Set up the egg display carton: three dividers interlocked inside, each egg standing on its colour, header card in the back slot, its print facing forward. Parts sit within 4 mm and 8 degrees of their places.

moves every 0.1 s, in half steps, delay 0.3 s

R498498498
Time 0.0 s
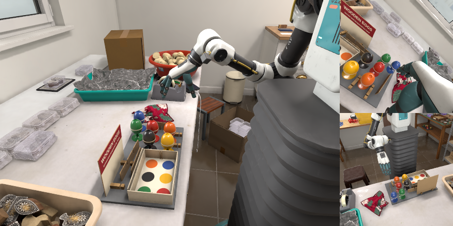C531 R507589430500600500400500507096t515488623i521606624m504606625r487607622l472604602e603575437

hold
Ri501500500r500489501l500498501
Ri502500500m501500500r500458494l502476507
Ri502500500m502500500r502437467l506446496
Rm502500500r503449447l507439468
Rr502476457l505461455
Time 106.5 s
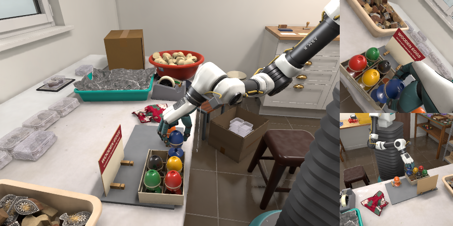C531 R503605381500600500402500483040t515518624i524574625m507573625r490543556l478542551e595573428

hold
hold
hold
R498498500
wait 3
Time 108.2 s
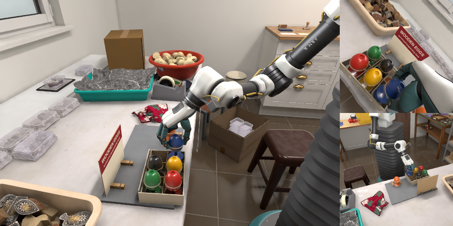C531 R503608381501600498402501483040t515518624i524574625m507573625r490543556l478542551e595574427

R500508498
R500510498
R500510498
R502510498
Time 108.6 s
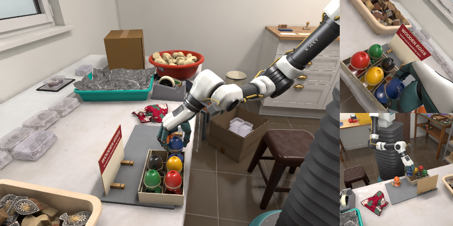C531 R503611381501600498402501482040t515518624i524574625m507573625r490543556l478542551e596575426

R502508498
R502508498
R502508498
R502510498
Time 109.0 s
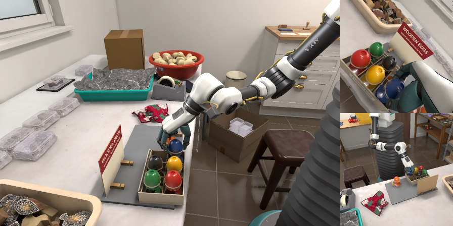C531 R503613381501600498402501483040t515518624i524574625m507573625r490543556l478542551e596575425

R500510498
R500510498
R500508498
R502508498
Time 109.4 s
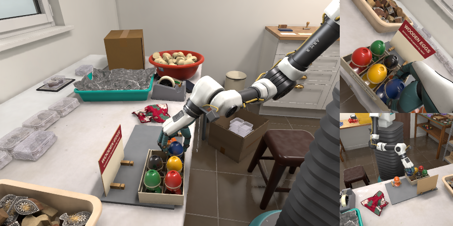C531 R503616381501600498402501483040t515518624i524574625m507573625r490543556l478542551e597576424

R502508498
hold
hold
hold
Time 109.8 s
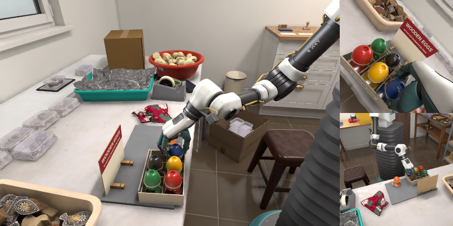C531 R503618381501600498402501483040t515518624i524574625m507573625r490543556l478542551e598576423

Rt500507499i500497499m500497499
R500496500t500499500i500499500m500499500
Rt500498500i500502500m500502500
R502490498t500496500i500504500m500504500
R502474498500502500500t500492500i500510500m500511500r500499502l500499501
R500454498498504500500t500493500i500508500m500509500r501497503l501498505
R493442492496516501500t500497500r500498506l500499503
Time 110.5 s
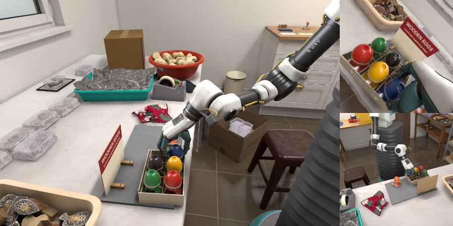C531 R503618381501600498402501483044t515516624i524575625m507574625r490543556l478542551e598576423

R485440486493530503500m500501500r500499504l501498505
R478456481493542505500l501499504
R476474478491548504500r500500502
R476488478489552504500r500500502
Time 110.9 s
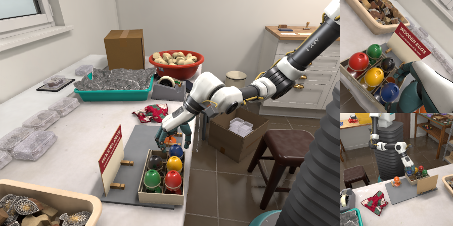C531 R502610380500600496401500489059t515510624i524583625m507584625r490540560l478540555e596575424

R476490478489554504500r500500502l500500502
R474490478491554504500r500500502
R475488476491554504500r500500502
R474488478491552504500r500500502
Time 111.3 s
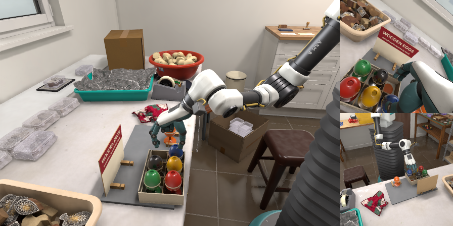C531 R497606376496599489402498522058t515510624i524583625m507583625r490540563l479539558e594578413

R476488478490552506500
R478490479491548504500
R482492480491544504500
R487504487493532503500
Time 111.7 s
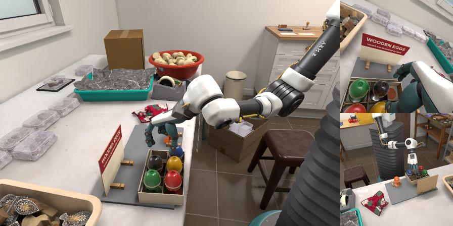C531 R491604372489598486417498555058t515510624i524583625m507583625r490540566l478539560e590578398

R493518492495520503500
R498516498498508502500
R502506498
hold
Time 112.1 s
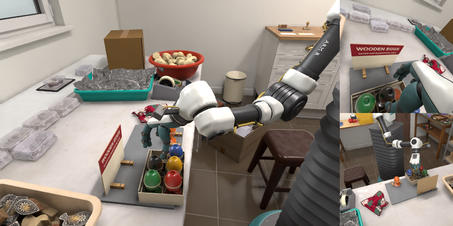C531 R487604369482597484434500575058t515510624i524583625m507583625r490540566l478539560e586575388

hold
hold
R500514498
R500532498502500500500
R502544498
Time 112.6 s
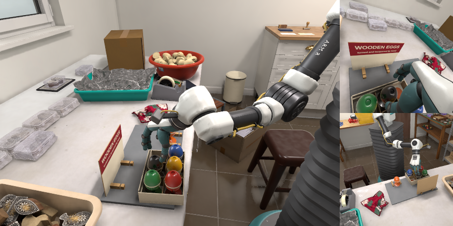C531 R487606368481597484436501577058t515510624i524583625m507583625r490540566l478539560e586575387

R502542498
R502536498
R502526498
R502514500
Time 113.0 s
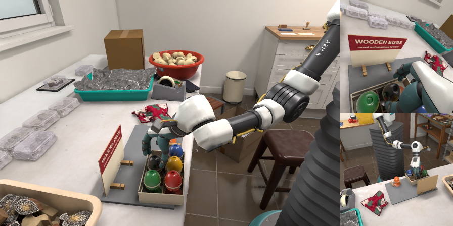C531 R487613368482597485436500577058t515510624i524583625m507583625r490540566l478539560e586575387

hold
hold
hold
hold
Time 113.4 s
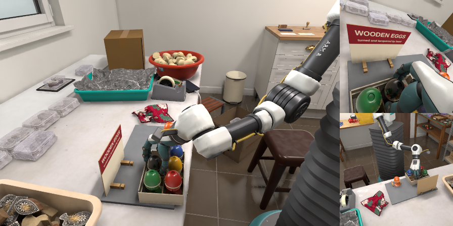C531 R487618368481597485436500577058t515510624i524583625m507583625r490540566l478539560e587575386

Rt500505500i500495500m500495500
hold
Rt500505500i500495500m500495500
Rt500504500i500495500m500495500
Rt500504500i500495500m500495500
Rt500504500i500495500m500495500
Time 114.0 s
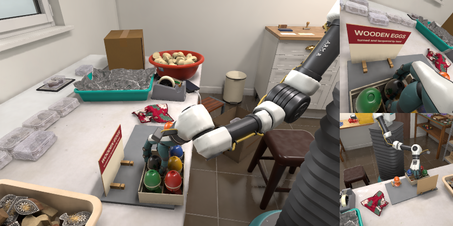C531 R487618368481597485436500577050t515514624i524579625m507579625r490540566l478539560e587575386

Rt500499500i500495500m500495500
Rt500502500i500499500m500499500
Rt500508499i500498500m500498499r500500498l501500498
Rt501515498i499497499m500496498r500500497
Ri499495499l501500497
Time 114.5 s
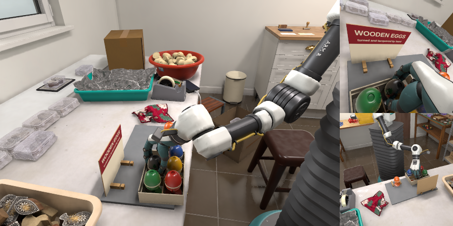C531 R487618368481597485436500577043t515516625i524574626m507574626r490540566l478539560e587575386

Rt501514498i499493499m500492498r500500497
Rr500500497l501500497
R504494499
R505492497r500500497l500500498
R503492497l500500498
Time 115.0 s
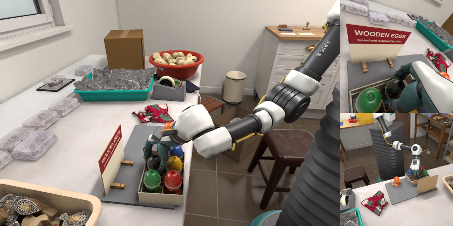C531 R487618368481597485436500577040t515519624i524574625m507574625r490540563l479539557e587575386

R503492497
R503490497r500501498l500501498
R505490495
hold
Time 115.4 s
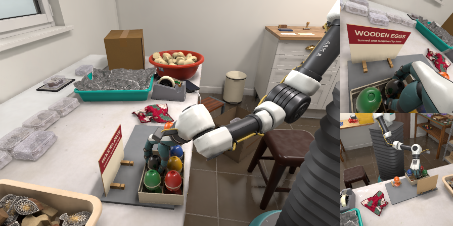C531 R487618368481597485436500577040t515518625i524573626m507573625r490540559l479539554e587575386

Rr500501499l500501499
hold
hold
R500496500r499501499l500501499
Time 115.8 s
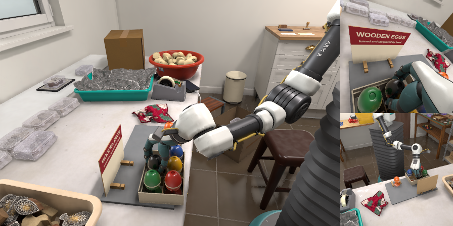C531 R487617367481597485436500577040t515518625i524573626m507573625r490541558l479540552e587575386

R500500500498500498500
R500502500
R500504500
R502504500
hold
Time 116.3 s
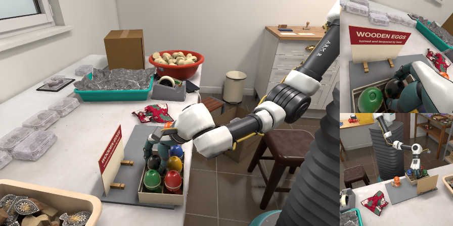C531 R487617367482597484436501577040t515518625i524573626m507573625r490542556l478542551e587575386

hold
hold
hold
hold
hold
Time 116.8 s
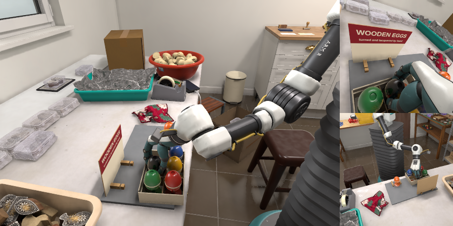C531 R487618367482597484436501577040t515518625i524573626m507573625r490542556l478542551e587575386

hold
Rt500507499i500497499m500496499
Rt499500500i500499500m500499500
R502494500t500498500i500502500m500502500
R502490500t500496500i500505500m500505500
R504474501t500492500i500511500m500510500r500499502l500499501
R505456503r501497503l501498505
R506438518502500498500t500496500i500505500m500505500r500499506l500499503
R510434539505500495500l501499506
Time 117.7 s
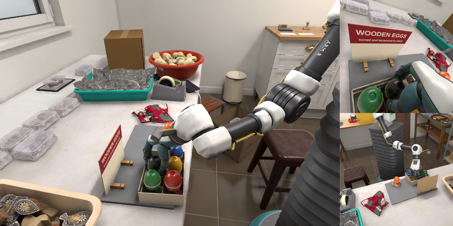C531 R487618367483597484436501577045t515516625i524575626m507576625r490542556l478542551e587575386

R516448567508500493500t500501500r500500503l501499504
R523472589508500490500r500500502
R526490604511500488500r500500502
R525496608511500488500r500500502l500500501
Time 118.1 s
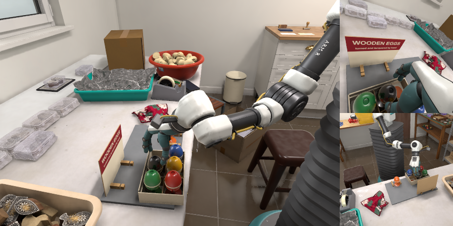C531 R488608371484598485436501577060t515509625i524584626m507584625r490540561l478540555e586575389

R526500606511500488500r500500502l500500501
R526500602510500490500r500500502
R525500598510500490500
R522500587510500490500
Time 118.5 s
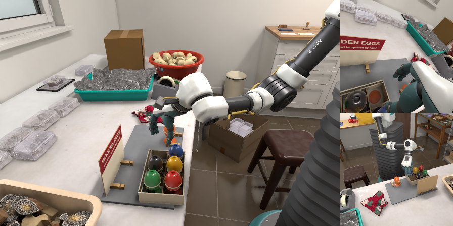C531 R492605390491599492436500577059t515510625i524584626m507584625r490540564l479539559e586575405

R516502567
R512502546505500495500
R507500524
hold
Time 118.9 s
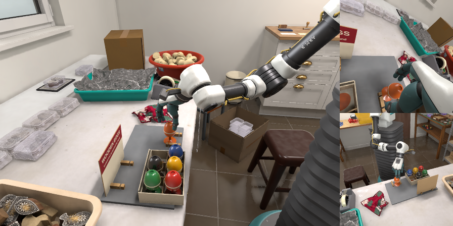C531 R497606410498600498436500577059t515510625i524584626m507584625r490540566l479539559e588572424

hold
hold
R502498498
R502502498
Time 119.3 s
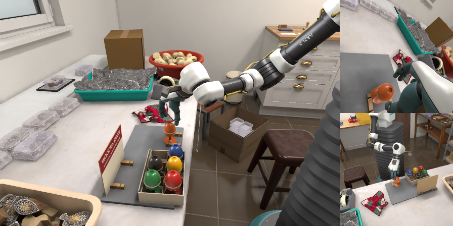C531 R498607416500600500436500577059t515510625i524584626m507584625r490540566l479539559e588569430

R500516498
R498532498
R500542498
R500544498
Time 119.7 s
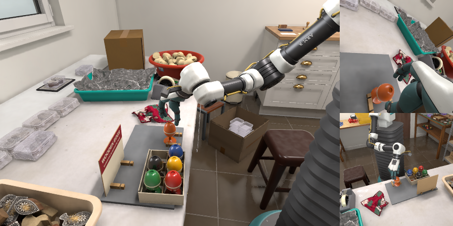C531 R498607416500600500436500577059t515510625i524584626m507584625r490540566l479539559e588569430

R500538498
R500528498
R502514498
hold
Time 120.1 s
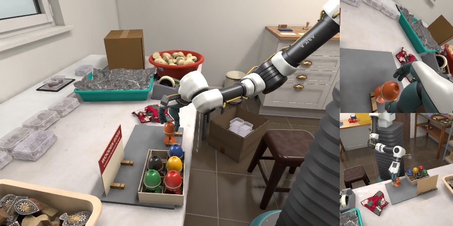C531 R498615416500600500436500577059t515510625i524584626m507584625r490540566l479539559e590571427

hold
hold
hold
hold
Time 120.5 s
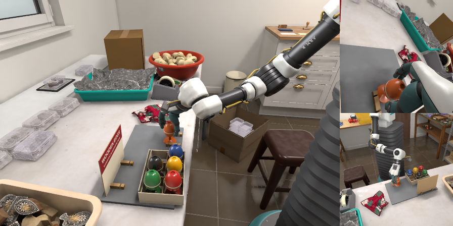C531 R498619416500600500436500577059t515510625i524584626m507584625r490540566l479539559e591573425

R500496498
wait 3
Rt500505500i500495500m500495500
hold
Ri500495500m500495500
Rt500504500i500495500m500495500
Rt500504500i500495500m500495500
Rt500504500i500494500m500495500
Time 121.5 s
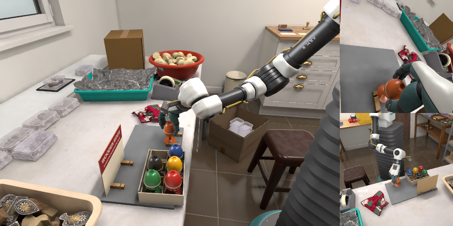C531 R498619416500600500436500577051t515514625i524579626m507579625r490540566l479539559e591573425

Rt500499500i500494500m500498500
Rt500502500i499499500
Rt500508499i499498499m499497499r500500499l500500499
Rt501514498i499496499m499495499r500500497l500500497
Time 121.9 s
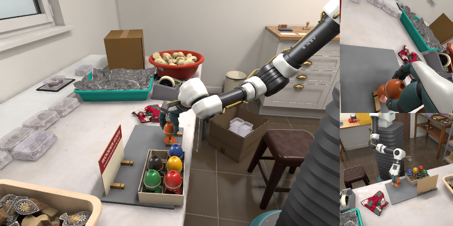C531 R498619416500600500436500577043t515516625i524574626m507575626r490540566l479539559e591573425

R500486498t501514497i500494499m500494498l501500497
R500468498t501514498i500493499m500492498r500500497
R499444494i499492499r500500497l501501498
R497428485l500500498
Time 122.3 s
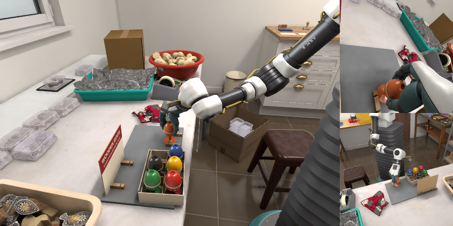C531 R498619416500600500436500577041t515518625i524573625m506574625r490540564l478539557e591573425

R493422468i499493499r500500497l500500498
R488424452r500500497l500500498
R483436431
R476452413r500501498l500501498
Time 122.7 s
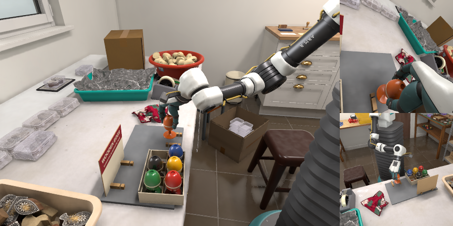C531 R497609414500600500436500577040t515518625i524572626m506573625r490540561l479540555e589571427

R473470400
R472484395
R478504407r500501499l500501499
R484530427
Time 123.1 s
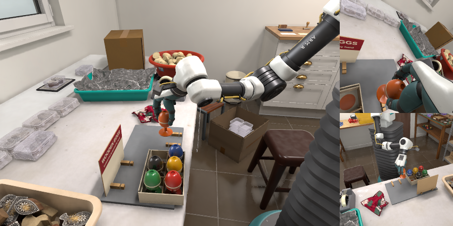C531 R493598400500600500436500577040t515518625i524572626m506573625r490540558l479540552e582572414

R492546455
R497544479r499501499
R499530494
hold
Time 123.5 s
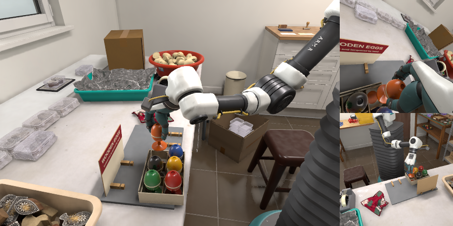C531 R489601383500600501436500577040t515518625i524572626m506573625r490541557l478542551e579571393

hold
hold
hold
hold
